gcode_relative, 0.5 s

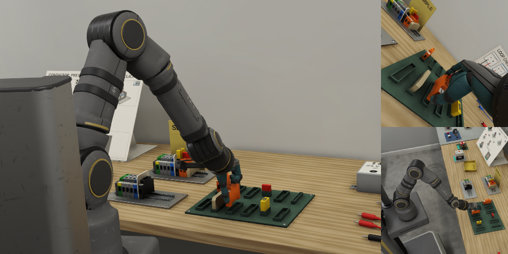R 499 -185 56, 25 -6 -97, 93 -25 26, 36, tips 13 5 105, 12 71 106, 5 37 59. Base. Camera -842 -444 555, 94 25 -24, 24 -97 -7

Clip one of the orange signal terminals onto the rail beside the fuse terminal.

G91 G1 X28.1 Y91.7 Z12.6 A0.4 B1.4 C0.4 S21.1
M100 (middle) 0.0 0.1 -2.6
